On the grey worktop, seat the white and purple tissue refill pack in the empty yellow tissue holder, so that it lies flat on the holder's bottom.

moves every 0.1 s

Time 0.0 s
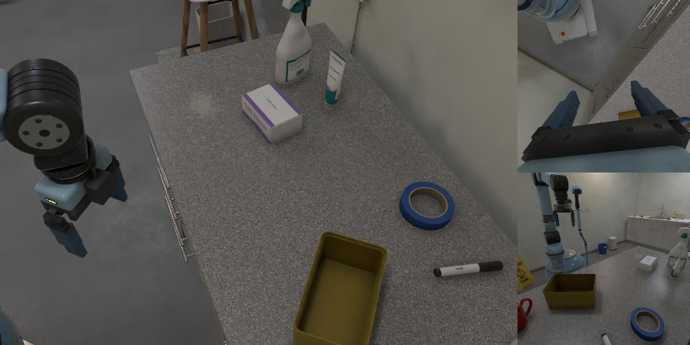C551 R443654345500600500539500592094e339574314

R500499500
R502499506500501500500
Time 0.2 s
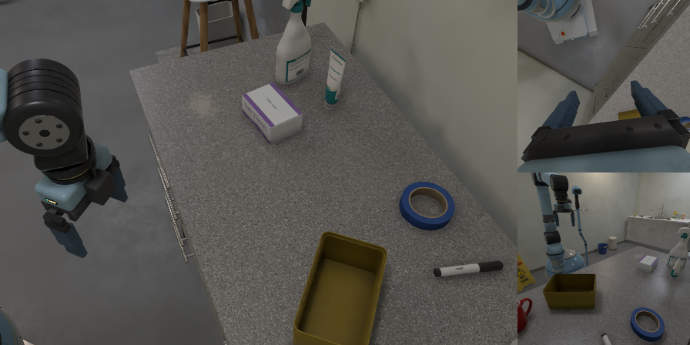C551 R443655345500600500539500592094e339574314

R507501515500502500500
R512503525501503500500
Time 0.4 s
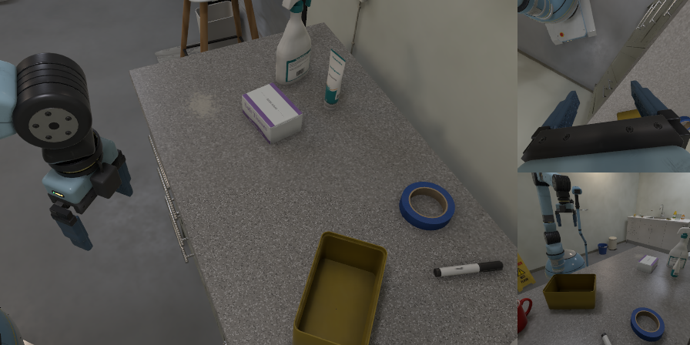C551 R445655350500600500541500591094e341574315

R517504534502505500500
R521506541502506501500
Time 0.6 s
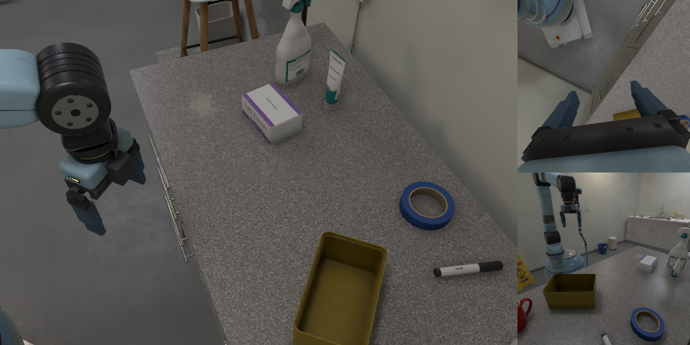C551 R448656355500600501544499590094e346575317

R523508545501507501500
R524509546501507500500
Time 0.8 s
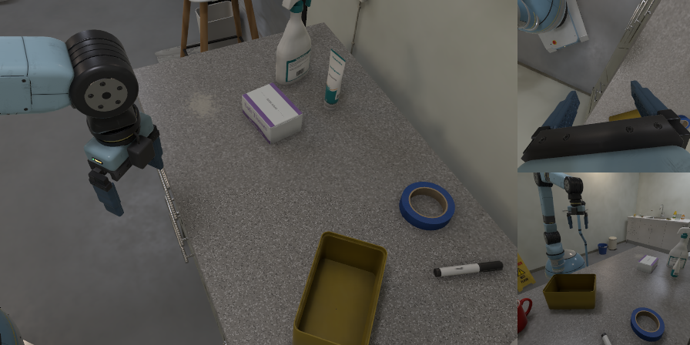C551 R455658367499600502550499587094e354576321

R524509546502507500500
R524510547502507500500
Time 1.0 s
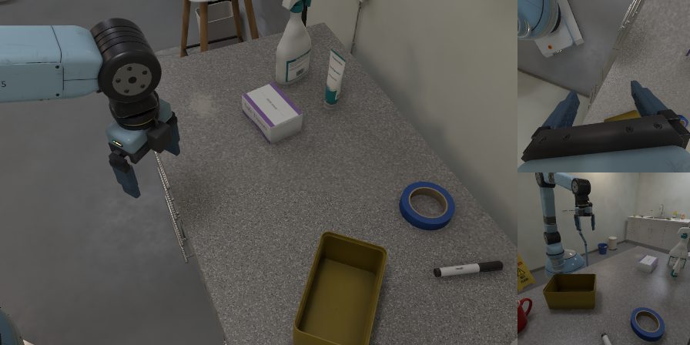C551 R460660377499600503554498584094e362579325

R524511546502507500500
R524511547502507500500
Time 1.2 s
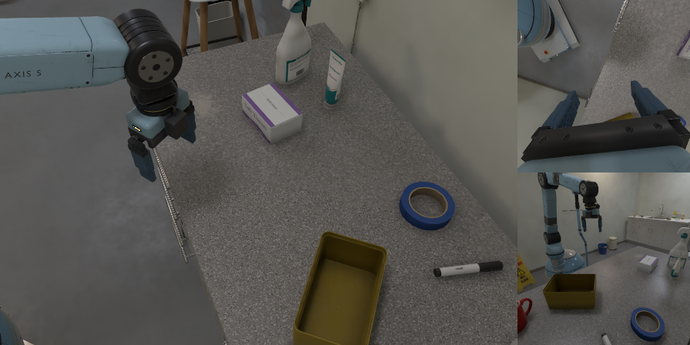C551 R464662385499600504557497582094e370581329

R524512546502507500500
R524513547502507500500
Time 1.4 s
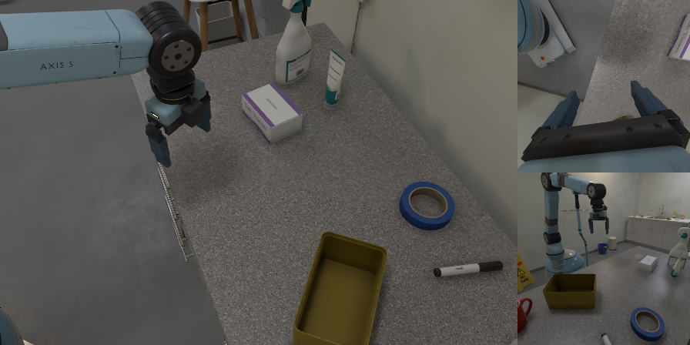C551 R469665395498600505562497579094e377585335

R524513546503507500500
R523514546503507500500
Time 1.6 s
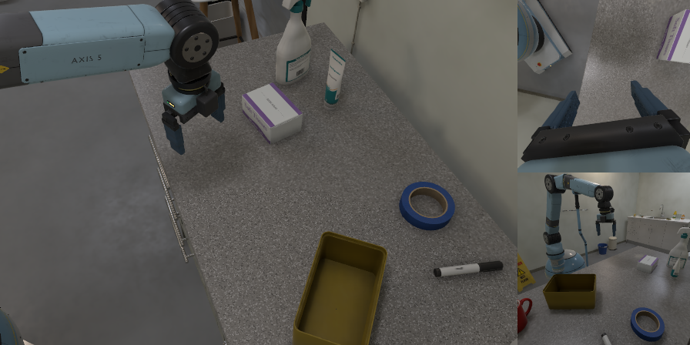C551 R476669407498600508567495574094e384590340

R523514545502507500500
R523515545502507500500
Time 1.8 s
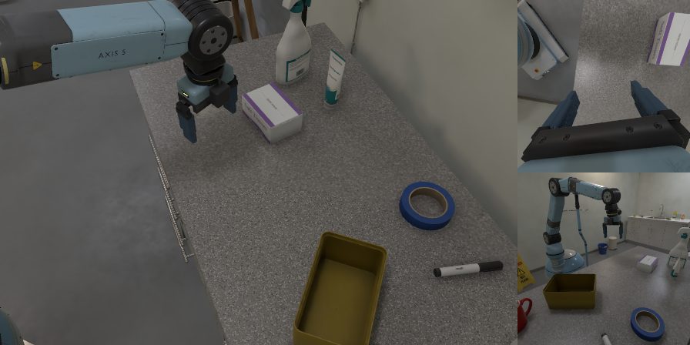C551 R481672417498600509571495571094e391595347

R523515545502507500500
R523516545502507500500
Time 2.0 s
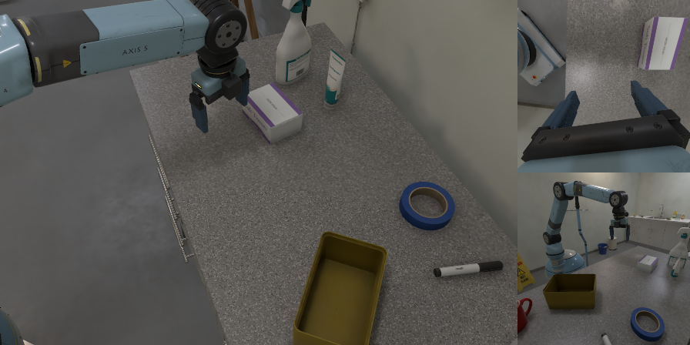C551 R484675424499600510573495568094e397601353

R523517545502507500500
R523518544502507500500
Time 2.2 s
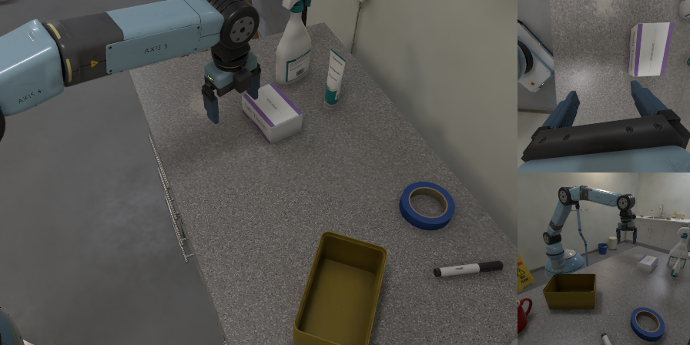C551 R490680436499599511578494563094e403609360

R523519545502507500500
R523520544502507500500
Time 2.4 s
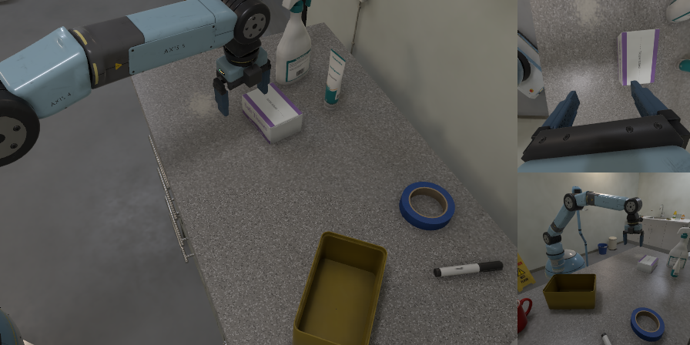C551 R496684446499599512581494558094e408619367

R522521543502507500500
R521521540502506500500
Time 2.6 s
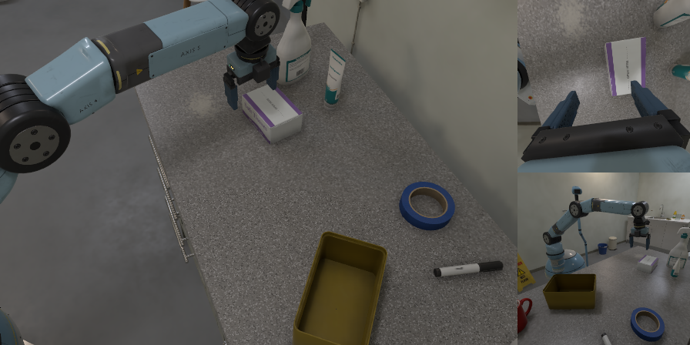C551 R500689455499599514584493554094e414631375

R518521536502504500500
R514518527502502499500
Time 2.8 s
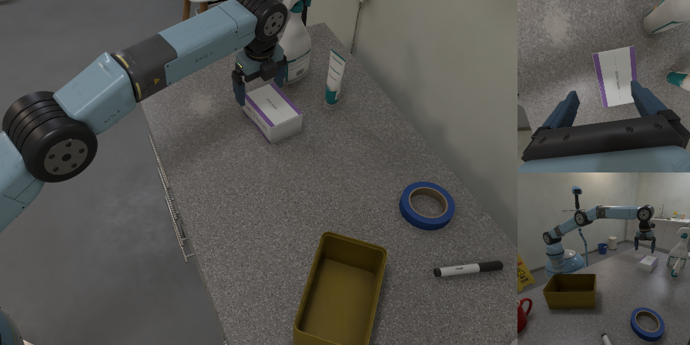C551 R504694462500599515585493552094e418645382

R509514519502501498500
R506508511502500498500
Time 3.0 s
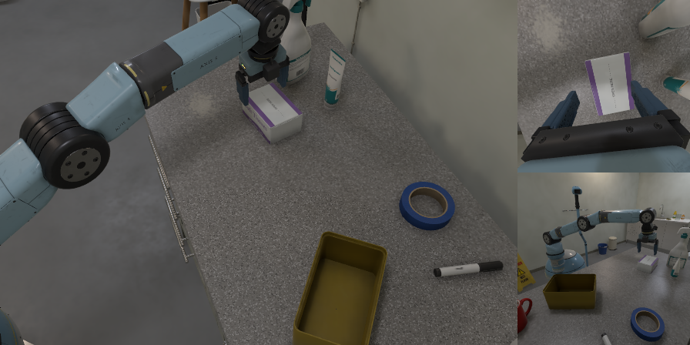C551 R506696466501599516585491551094e421654385

R504504507501500498500
hold
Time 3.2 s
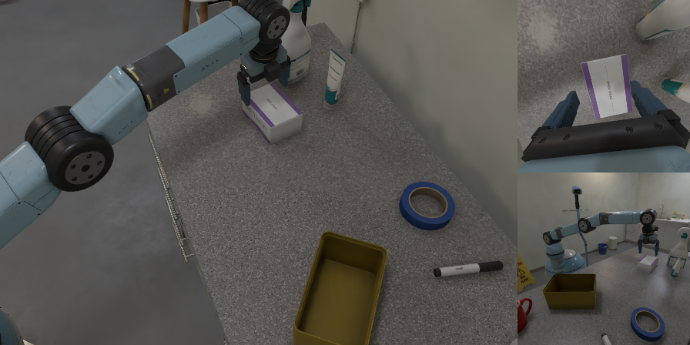C551 R506697467502599517585489551094e421657386

hold
R500499500
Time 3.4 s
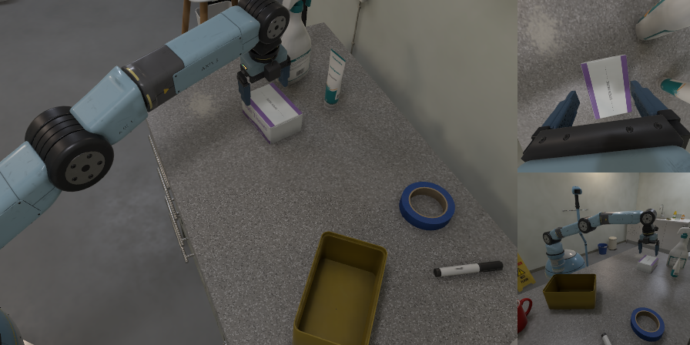C551 R506697467502599517585489551094e421658386

hold
hold
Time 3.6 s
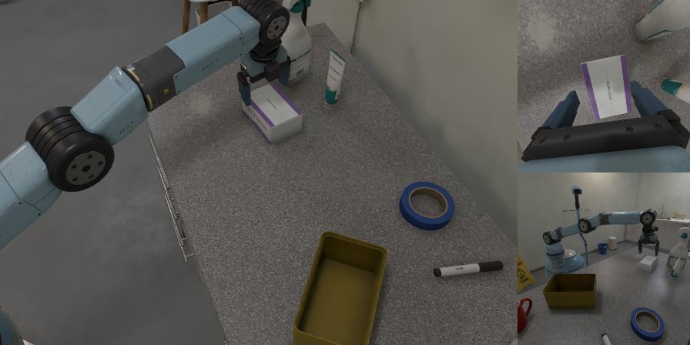C551 R506697467502599517585489551094e421658387

hold
hold
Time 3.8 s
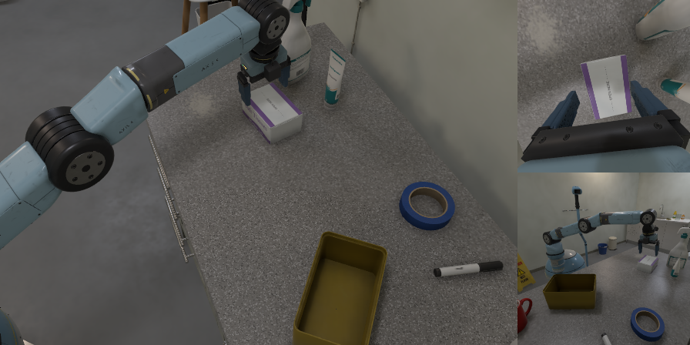C551 R506697467502599517585489551094e421658387

hold
R499497500
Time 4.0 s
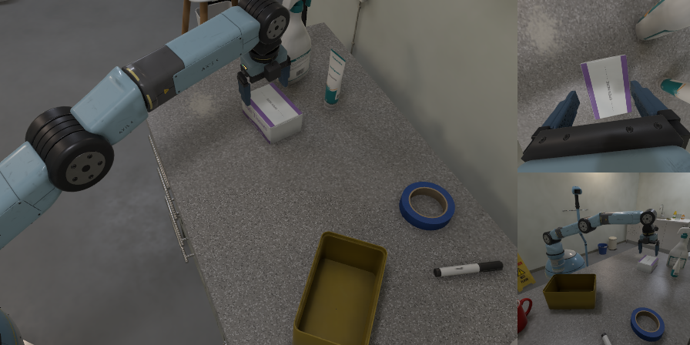C551 R506697467502599517585489551094e421658387

hold
hold
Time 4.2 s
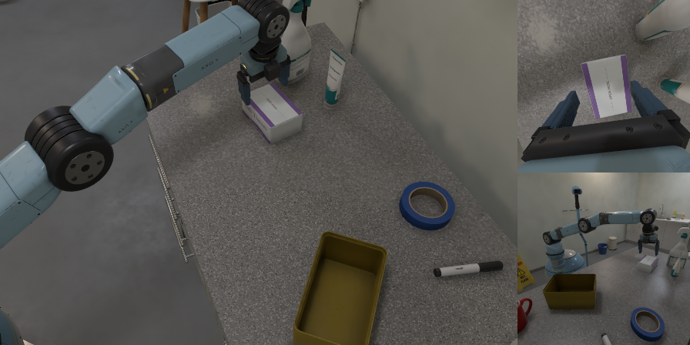C551 R506697467502599517585489551094e421657386

hold
hold
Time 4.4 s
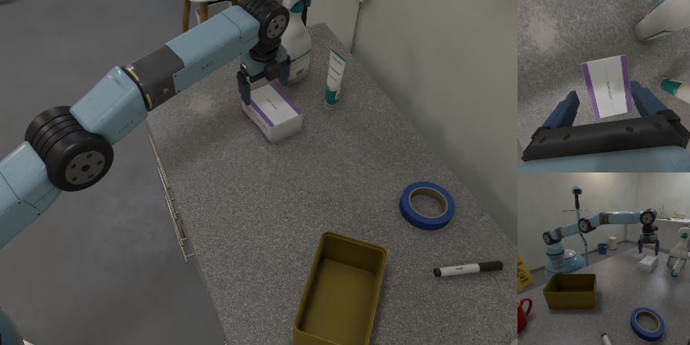C551 R506697467502599517585489551094e421658386

R504501499502500500500
R509504498503500500500
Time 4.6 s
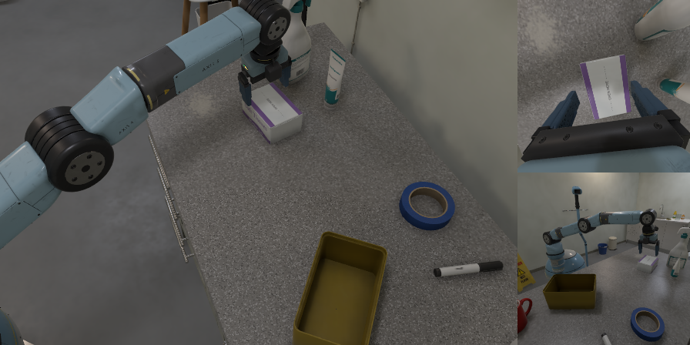C551 R508698466502598518585488551094e421657386

R510508497503501500500
R508510499
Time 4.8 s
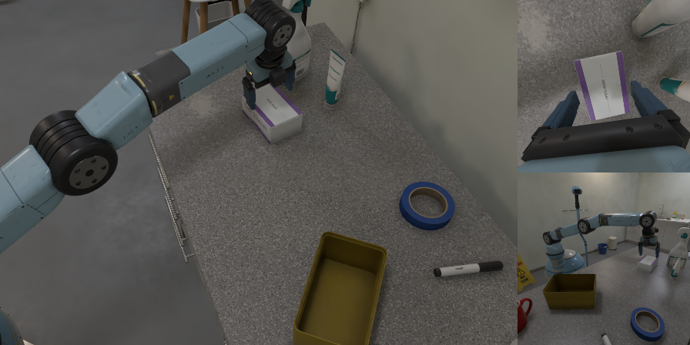C551 R510700466502598520586488550094e423659385

R504507499501500500500
R502509501
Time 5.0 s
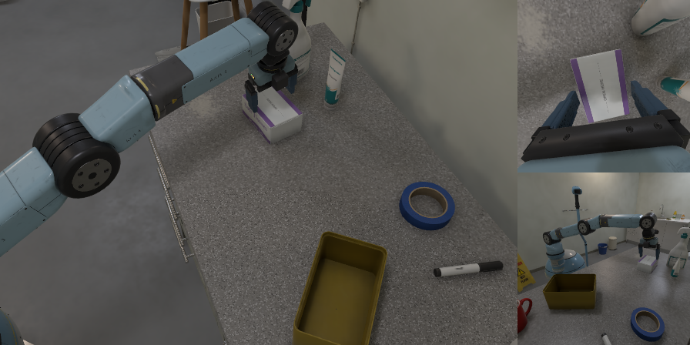C551 R511702466502598521586488550094e424660385

R500508500500500501500
R499513501499500501500
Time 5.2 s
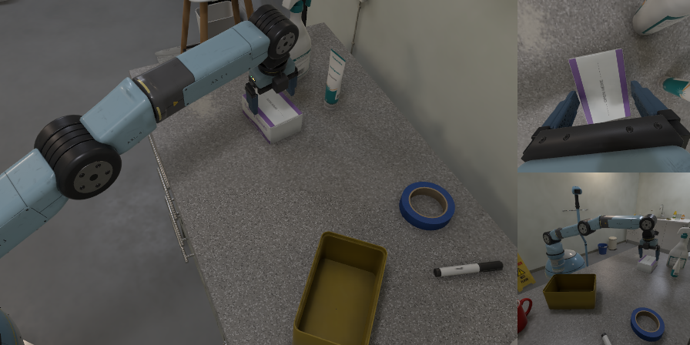C551 R511705466501598520586488550094e424662385

R499513500499500501500
R499510500499500501500
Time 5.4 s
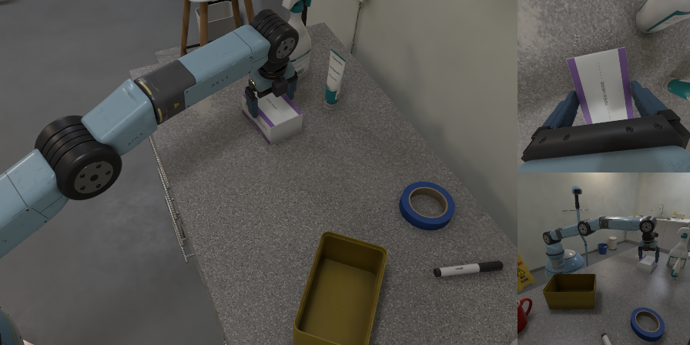C551 R510707466501598520586489550094e424662385

R500508500
R500504500
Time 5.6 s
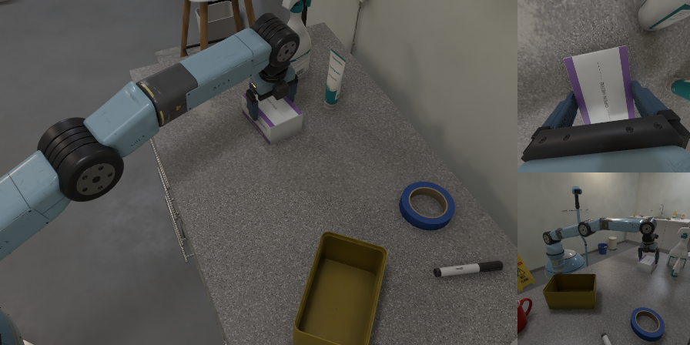C551 R511709466500598519586490550094e425663385

hold
hold
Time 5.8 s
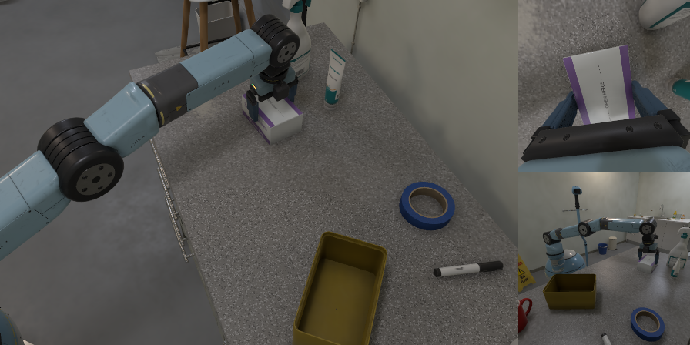C551 R511710466500598519586490550094e425663385

hold
hold
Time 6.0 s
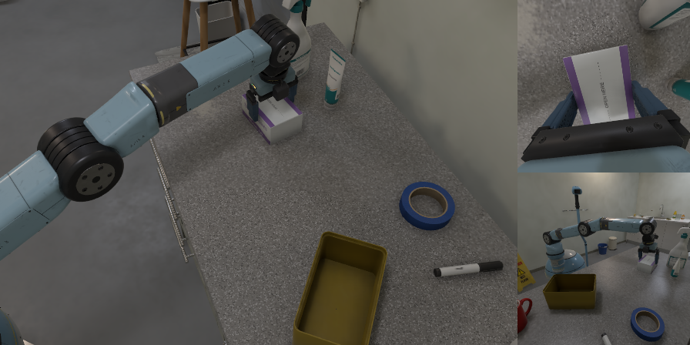C551 R511710466500598519586490550094e425663385

hold
R499498501500500500468
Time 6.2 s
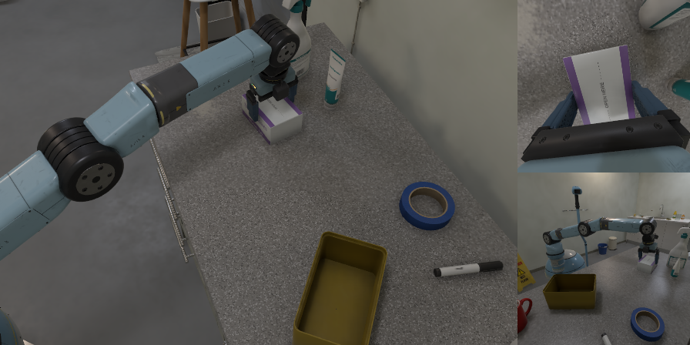C551 R511710466500598519586490550094e425663385

hold
R499499500
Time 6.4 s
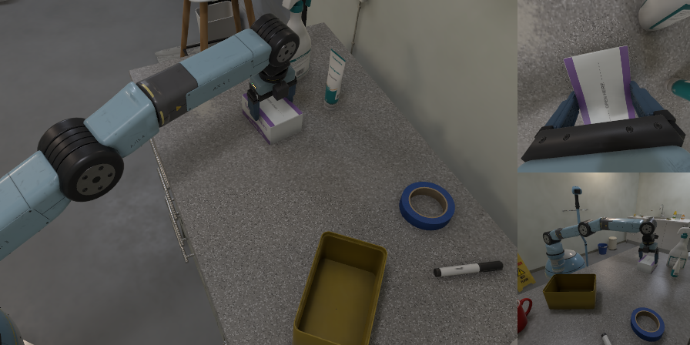C551 R511709466500598519586490550083e425664385

hold
hold
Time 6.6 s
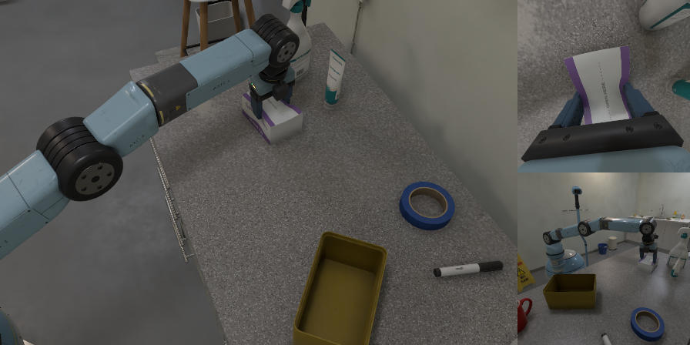C551 R511709466500598519586490550066e424663385

hold
hold
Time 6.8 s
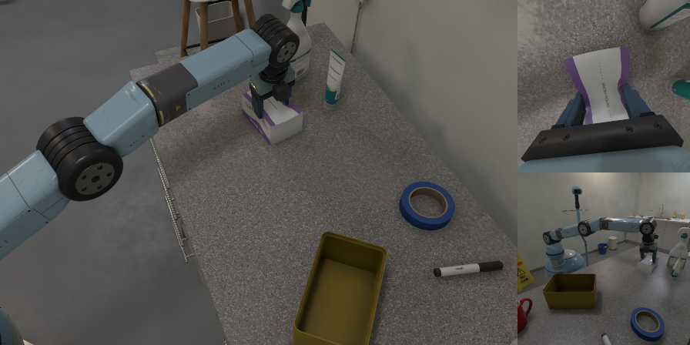C551 R511709466500598519586490550064e424663385

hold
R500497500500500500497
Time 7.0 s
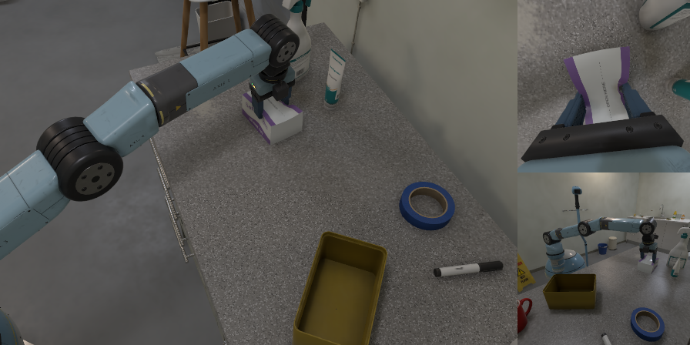C551 R511709466500598519586490550064e424663385

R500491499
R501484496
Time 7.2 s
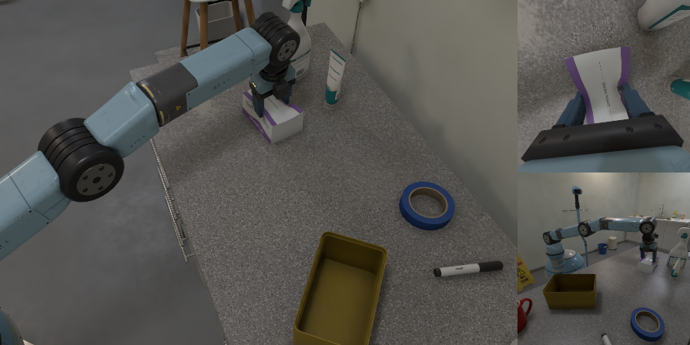C551 R511707465500598519586490550063e425664385

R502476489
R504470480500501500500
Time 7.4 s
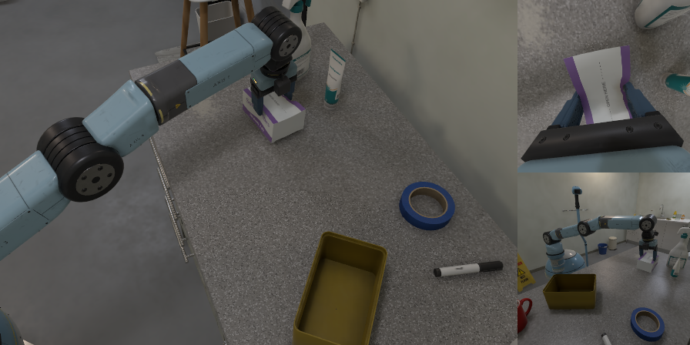C551 R511704464500598519586490550073e425662384

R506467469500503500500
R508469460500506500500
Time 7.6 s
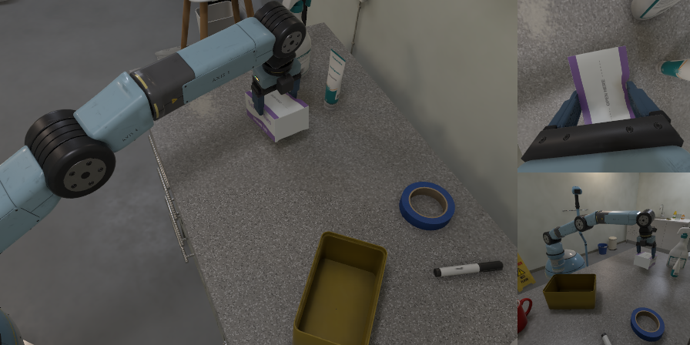C551 R513696455501598519587490548081e424653380

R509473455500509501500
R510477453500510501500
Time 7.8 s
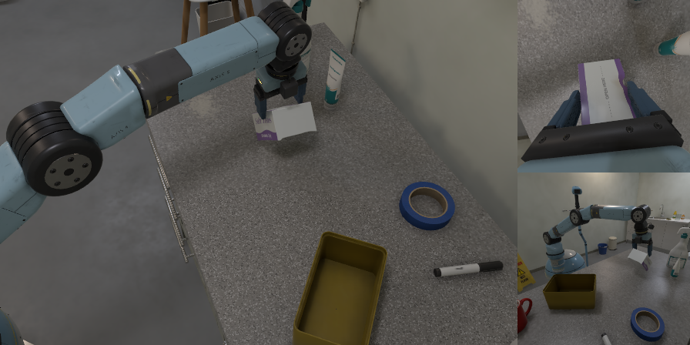C551 R515691445501598519591491541082e423643373

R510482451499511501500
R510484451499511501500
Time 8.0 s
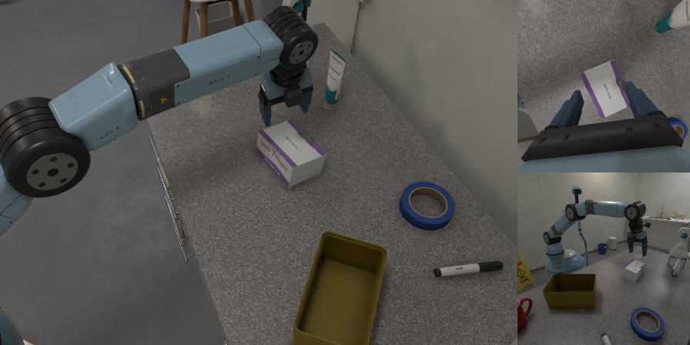C551 R518687435502598519594492534073e422635367

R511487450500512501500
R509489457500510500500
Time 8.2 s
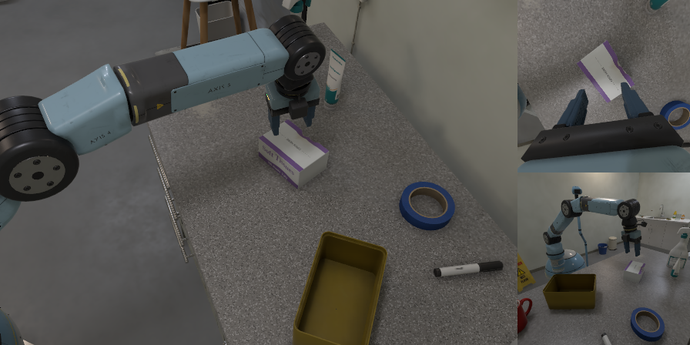C551 R520685424503598519596492525061e421629361

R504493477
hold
